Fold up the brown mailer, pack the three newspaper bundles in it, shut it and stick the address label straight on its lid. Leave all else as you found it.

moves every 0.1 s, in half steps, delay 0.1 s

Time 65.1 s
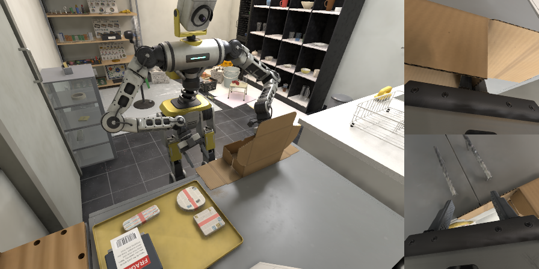C534 R500660429551568448584474548073e409605427 L585654446525587458586500550003e598595536

hold
hold
R502518491490500519500
R505534480480500536500
R515524470482500529500
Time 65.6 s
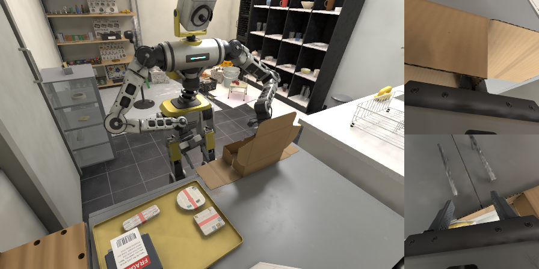C534 R501663427545570444586485549073e411606427 L585654446525587458586500550003e598595536

R520506464493502514500
R521484478515500486500e493480481
R523468501536498460500e454460480
R526458512547496456500e446456482
R531452519548492461500e456458482
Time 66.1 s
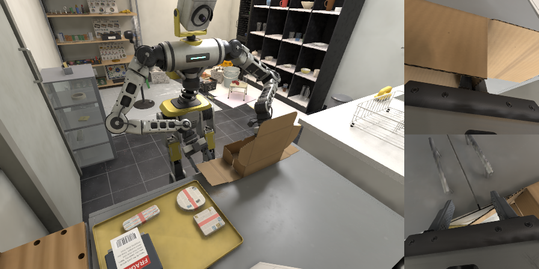C534 R506661423551572453584472547073e414605424 L585654446524587458586501551003e598595536

R536450522542488469500e473462482
R536454522535488475500e487468482
R538462520525490484500
R539468507515494492500
R544456471504496501500
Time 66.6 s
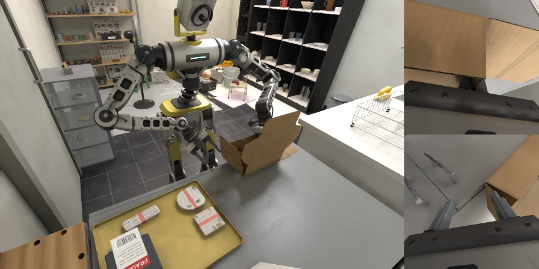C534 R516650428569570482570441540073e409596420 L585653446522587457586503551003e598594536

R547440431495498512500
R548432410487500522500e570442442
R550434412484500527500e583438445
R555448437485500524500
R552470467489502521500
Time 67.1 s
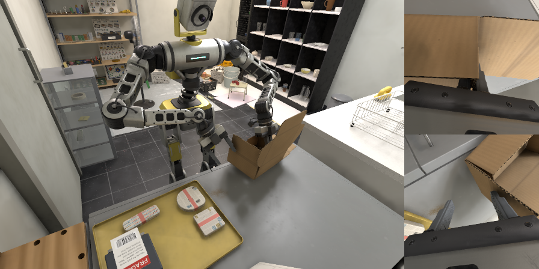C534 R527635411560577479577453544073e425584407 L585653446524587457586501552006e598594536

R539496491493502512500
R530518505498500500506
R518530508504500491500 L496502501502502500500
R514530507509500485500
R514528507508502484500
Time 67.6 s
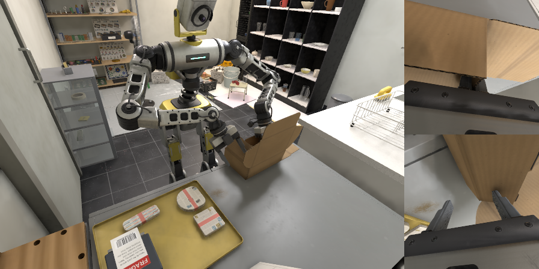C534 R537635409554580476579460546079e437584406 L586654446526587458586499552003e598595536

R516526508507502486490
R521522511503502495500
R526520514496500509486
R521524511485500530500e576490500
R516524508474500545500e601480502
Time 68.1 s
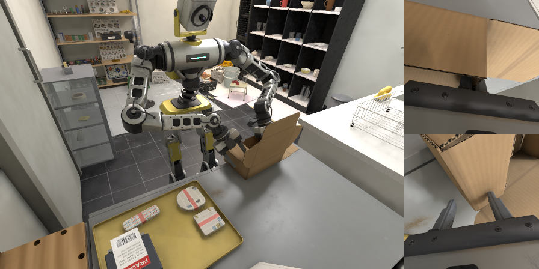C534 R543641412558578477578456545063e440590408 L585654447526587458586499552003e598595536

R510526506473500548500e601482510
R500526502476500545486
R493528498482500535500
R490528494487500522485
R488526495 L500502500
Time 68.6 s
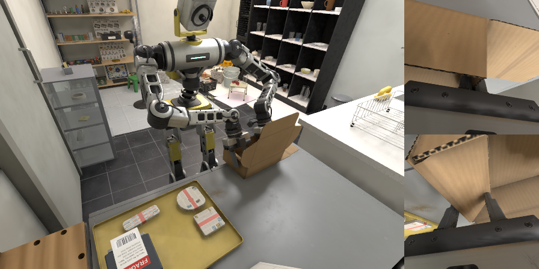C534 R544647413526587459587497550037e462586411 L585654446526587458586500551003e598595536

R491520496499500504490
R488512493500502502487
R490510494500500500490
R485506491500500502490
R485502489499502504490
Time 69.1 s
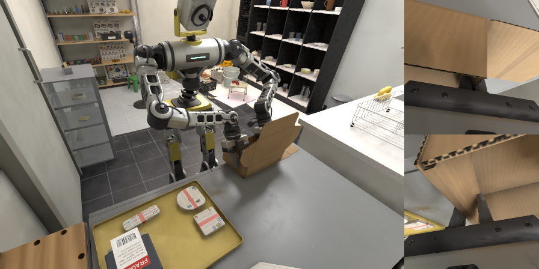C534 R543649412526587458586498551021e462587411 L585654447525587458586500551003e598595536

R487502491499502504490
R492502492499502504491
R494502493497502505492
R494504493497502505493
R496504493499504504493
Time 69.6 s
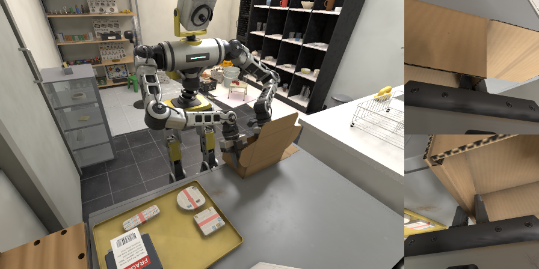C534 R541648411526587459586498551013e460587411 L585654446526587458586500551003e598595535

R497504495499504504494
R499504496499502502495
R499504496500502502500
hold
hold
L500502502500502500516
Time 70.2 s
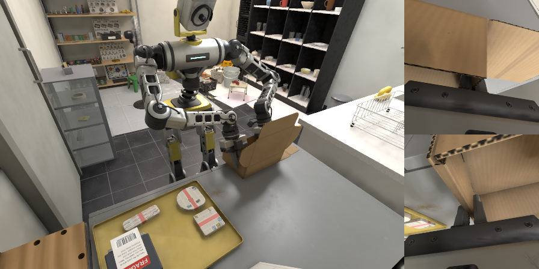C534 R541648411525587458586500551009e460587411 L585654446525587458586500551003e598595535

hold
hold
hold
L500492502500500502525
L500460518500498500500
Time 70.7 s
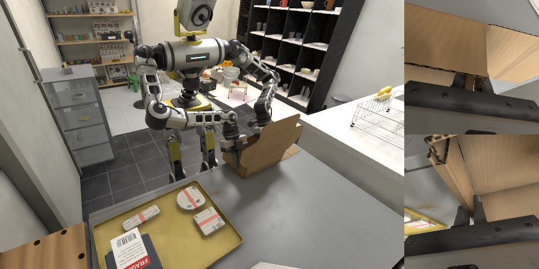C534 R541648411525587458587500550009e460587411 L585654447525587458586500550033e598595536

L499426537500496500488
L494412543
R495504497 L488416534504504501497
R477504489 L484450510519534502500
R456504480500502502500e463492484 L482484486532564503500
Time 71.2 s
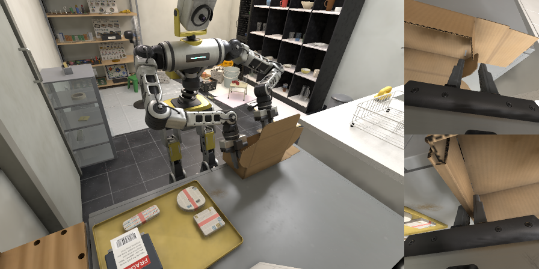C534 R540649411525587458587500550009e460587411 L583635455523588459588499548030e602584542

R442504475e448488480 L482498476538578505500
R433504471502502500500 L480498476538582505497
R428504468 L479500474533582500500
R429504470500502502500 L479504474524584496500
R436504474500504502500 L479508472511586495500
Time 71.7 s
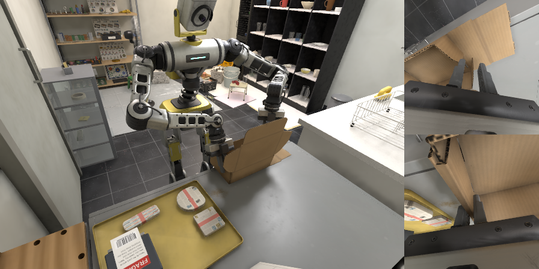C534 R524649403524587457587500549009e445584406 L578634449499599483596496474027e604585527

R448504480e452488495 L476512469501586494500
R470504489 L473516467492588492500
R488504495 L476520469490582492503
L485546481493550496500
L489568488
